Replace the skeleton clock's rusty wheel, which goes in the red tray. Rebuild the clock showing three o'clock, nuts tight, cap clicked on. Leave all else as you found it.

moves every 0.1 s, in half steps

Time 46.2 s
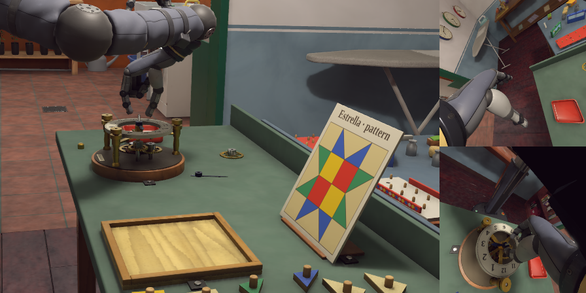C516 R458577571493600501400493507014t515527625i515567626m507543574r490541566l479539560e442531509 L453532653500600500418500443096t515512623i521394624m504394625r487393622l472396602e368516675

R498526498500496500500e502494500
R498528498e500496498
R500524500e500504502
R500514500
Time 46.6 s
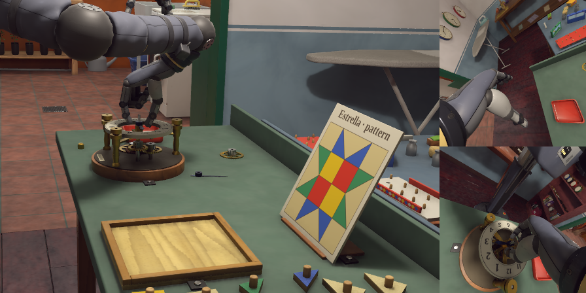C516 R458583570493600500400493505014t515527625i515567626m507543574r490541566l479539560e442531510 L453532653500600500418500443096t515512623i521394624m504394625r487393622l472396602e368516675

hold
hold
Rt500506500i500495500
Rt500507500i500494500
Rt500507500i500494500
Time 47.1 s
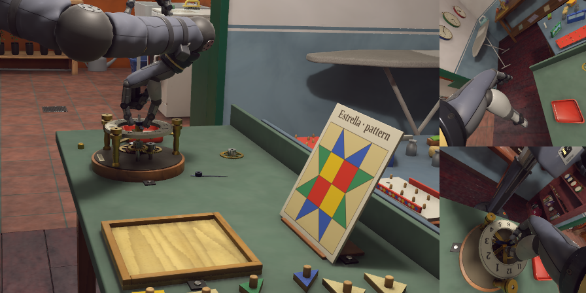C516 R458583570493600500400493505006t515532625i515563626m507543574r490541566l479539560e442531510 L453532653500600500418500443096t515512623i521394624m504394625r487393622l472396602e368516675

Rt500506500i500494500
Rt500501500i501494500
Rt500500499i501494500
Rt501508498i501494498
Rt502520493i503484493m500500498r500500498l500500498
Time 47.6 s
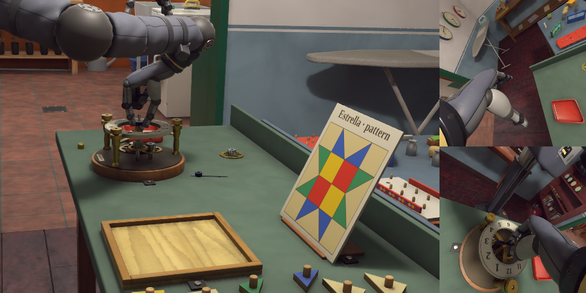C516 R458583570493600500400493505004t515532625i516558626m507543574r490541566l479539560e442531510 L453532653500600500418500443096t515512623i521394624m504394625r487393622l472396602e368516675

Rt503530488i505475487m500500497r500500497
Rt503532486i505472486m500500497l501500497
Rm500500497r500500497
R498498500m500500497r500500497l501501497
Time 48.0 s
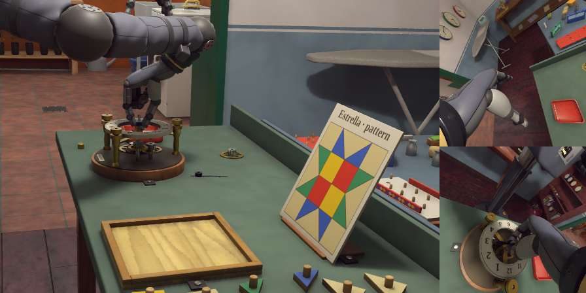C516 R458583570493600500400493505001t514535624i516557625m507543571r490540563l479539557e442531510 L453532653500600500418500443096t515512623i521394624m504394625r487393622l472396602e368516675

R498496500t505530486m500500497
R500492502m500500497r500500497l500500498
R500490502m500500497l500500498
R498490500
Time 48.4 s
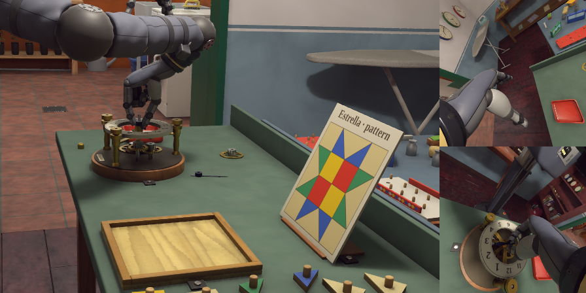C516 R458582570493600500400493505000t514535624i517558626m507544567r490540559l479540554e442531510 L453532653500600500418500443096t515512623i521394624m504394625r487393622l472396602e368516675

R498488500t506530487m500500497r500501497l500501498
hold
R498490500
Rm500501498r500501499l500501499
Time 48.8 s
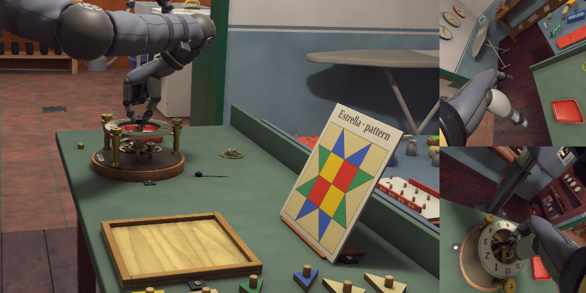C516 R458581570493600500400493505000t514535624i517557625m507544564r490541557l479541552e442531509 L453532653500600500418500443096t515512623i521394624m504394625r487393622l472396602e368516675

hold
hold
R498490500t507530487r499501499
R498482500
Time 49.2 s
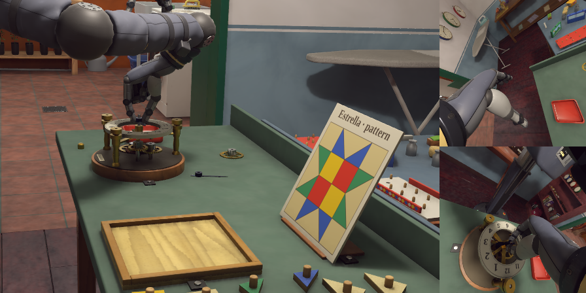C516 R458580570493600500400493505001t514535624i517557625m507545563r490542556l478542551e442531509 L453532653500600500418500443096t515512623i521394624m504394625r487393622l472396602e368516675

R498478500
R498474500
R498474500
R498478500
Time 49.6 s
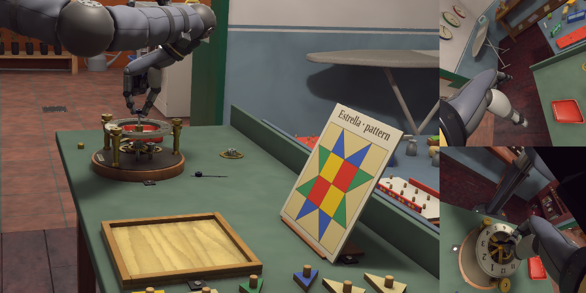C516 R458576571493600501400493505001t516535624i517558625m507545563r490542556l478542551e442529509 L453532653500600500418500443096t515512623i521394624m504394625r487393622l472396602e368516675

R500488500
R500500500
hold
hold
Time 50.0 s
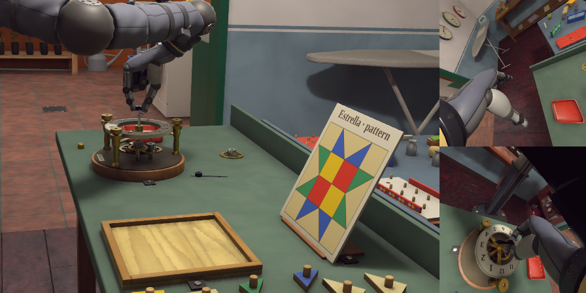C516 R458575571493600500400493505001t516535624i517558625m507545563r490542556l478542551e442529509 L453532653500600500418500443096t515512623i521394624m504394625r487393622l472396602e368516675

hold
hold
hold
R493494511500504500500
R484490525500510500500
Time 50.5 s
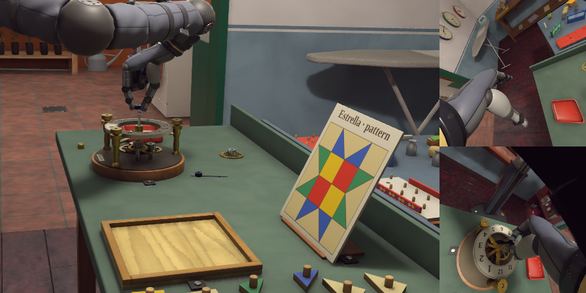C516 R457574572493600501401493508001t516535624i517558625m507545563r490542556l478542551e443529509 L453532653500600500418500443096t515512623i521394624m504394625r487393622l472396602e368516675

R470500550500518500500
R453514572500526498500e503510516
R446528584500530498500
R446538584502530498500
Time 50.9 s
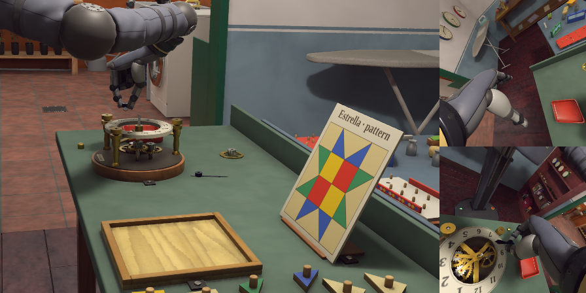C516 R447578588495600501404494526001t516535624i517558625m507545563r490542556l478542551e443531513 L453532653500600500418500443096t515512623i521394624m504394625r487393622l472396602e368516675

R447550582502530500500
R449558578502530500500
R453568572502526498500
R458578563502522498500e492534527
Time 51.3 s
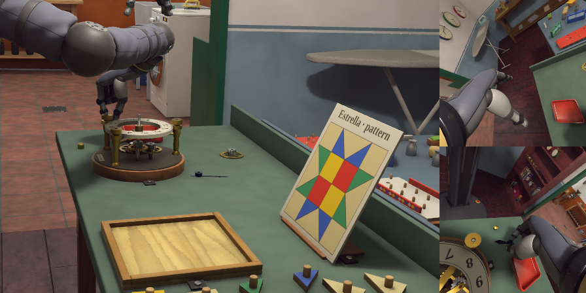C516 R436591604496600503411495545001t516535624i517558625m507545563r490542556l478542551e442539519 L453532653500600500418500443096t515512623i521394624m504394625r487393622l472396602e368516675

R472578542502516500500
R488570519502510500500
R495552506
R498532502
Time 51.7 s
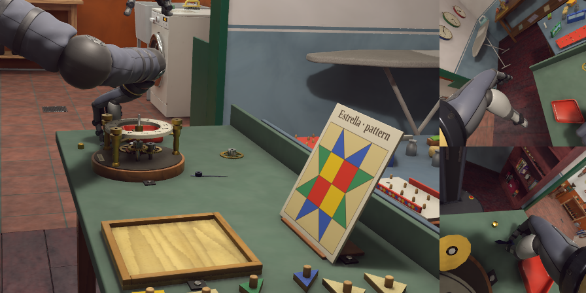C516 R434604608495600504414494551001t516535624i517558625m507545563r490542556l478542551e439545522 L453532653500600500418500443096t515512623i521394624m504394625r487393622l472396602e368516675

R500514500
hold
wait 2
R500504498t502516495i502485494
Rt500499500i500499500
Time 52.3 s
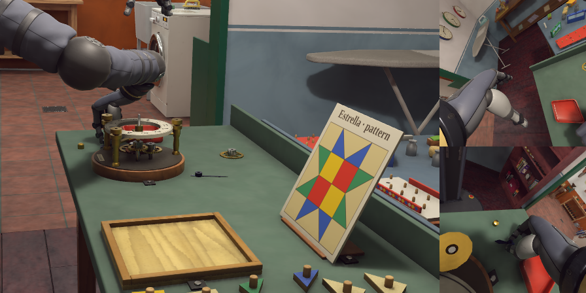C516 R434605608496600504414494551001t517535624i517558626m507545563r490542556l478542551e439546523 L453532653500600500418500443096t515512623i521394624m504394625r487393622l472396602e368516675

Rt500498500i500501500
R500502500t500497500i500502500
R500494498t500496500i500503499
R502486498t500491500i500507499m500500502r500499502l500499501
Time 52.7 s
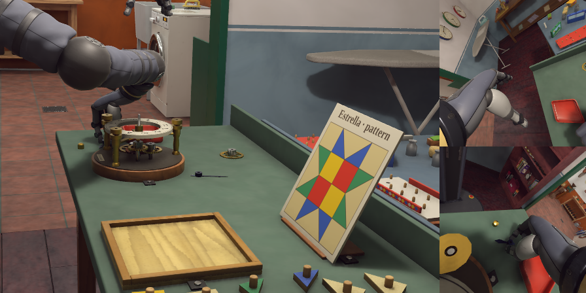C516 R434605608496600504414494551006t516532624i516561626m507545563r490542556l478542551e439546522 L453532653500600500418500443096t515512623i521394624m504394625r487393622l472396602e368516675

R502480500t499492500i499507500m500497504r501497503l500498504
R498480500t499495500i499505500m500499509r500498506l500499503
R498486500t499499500m500500508r500499504l501499505
Rm500501506r500500503l501499504
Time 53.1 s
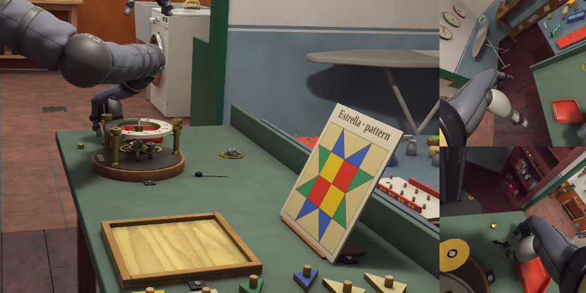C516 R434601608496600504414494551015t516525624i516568625m507543570r490540561l478540555e440545522 L453532653500600500418500443096t515512623i521394624m504394625r487393622l472396602e368516675

Rr500500502l501499504
Rm499500502r500500502
Rr500500502
Rt500496501i500505501m499500505
Rt499485502i501517502m499505523r500500502
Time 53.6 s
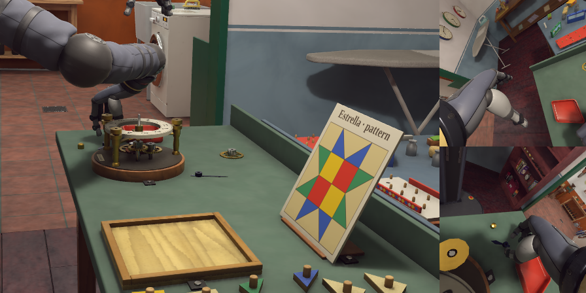C516 R434601608496600504414494551016t515525625i516569626m506543574r490540564l479539559e440545522 L453532653500600500418500443096t515512623i521394624m504394625r487393622l472396602e368516675

Rt500472501i505529501m499528544
Rt500468498i504528499m499552545
Rt500475496i506521497m500553528l500500501
Rt500487497i505511497m502539508
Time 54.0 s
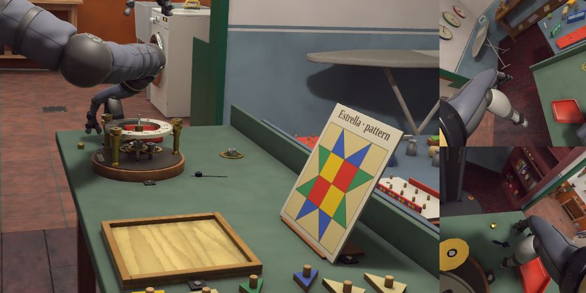C516 R434601608496600504414494551086t515493624i520601626m505588625r490540565l479539559e440545522 L453532653500600500418500443096t515512623i521394624m504394625r487393622l472396602e368516675

Rm502519501
Rm501508500
hold
R500498500t500508501i500496500m500496499
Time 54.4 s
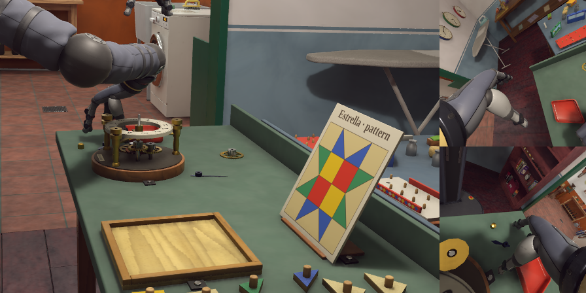C516 R434601608496600504414494551096t515488623i524604625m506606626r490540566l479539560e440545522 L453532653500600500418500443096t515512623i521394624m504394625r487393622l472396602e368516675

R502486498500502500500t500511501i500489500m500488499
R504472496498510500500t500515501i500490500m500488500
R515452489498532500500t500512500m500487500
R526436482498558502500t500512500i500492499m500487500e502462434
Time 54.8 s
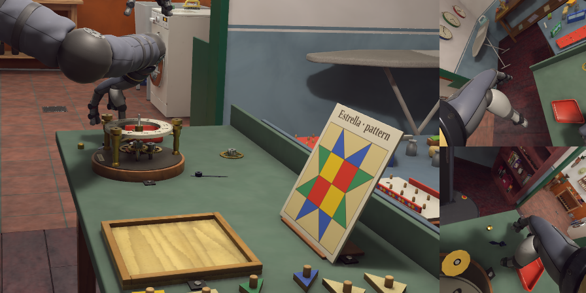C516 R436593607497600504424495565072t515504624i524592626m506591625r490540566l479539560e440542518 L453532653500600500418500443096t515512623i521394624m504394625r487393622l472396602e368516675

R534438475496578502500t500513500i500489500m500488500
R539450471496588502500t500514500i500488500m500488500
R539460469496592504500t500511500i500488500m500488500
R539466469496594504500t500509500i500488500m500489500
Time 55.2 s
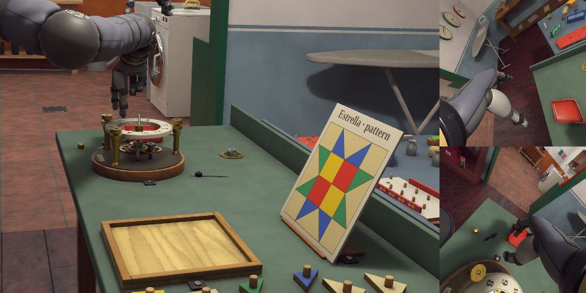C516 R445583600497600502480497598042t515519624i524577626m506576625r490540566l479539560e438533501 L453532653500600500418500443096t515512623i521394624m504394625r487393622l472396602e368516675

R541470471498594502500t500501500i500498500m500499500
R541474471498594502500t501512498i499494499m500495499r500501498l500500498
R539478471496594502500t500499500i500499500m500499500r500500501l501500500
R541482471496594502500t501509498i500492499m500493499r500500499l500500499
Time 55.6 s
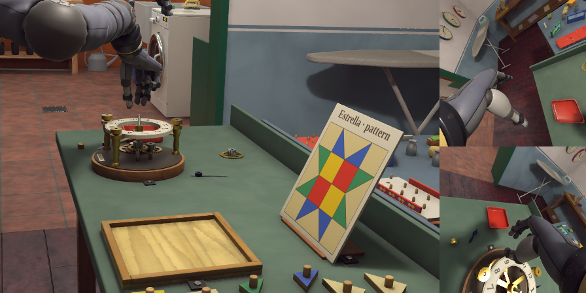C516 R454577594498600502548500588031t515525624i523571625m506571625r490540565l479539559e435529492 L453532653500600500418500443096t515512623i521394624m504394625r487393622l472396602e368516675

R543484472498594502500t499497501i501499501m500499501r500500501l500500501
R543484472496596500500t500507499i500497499m500497499l500500499
R541486471496596500500t499496501i500501500m500501501r500500501l500500501e519508540
R543488472496596500500i500501500
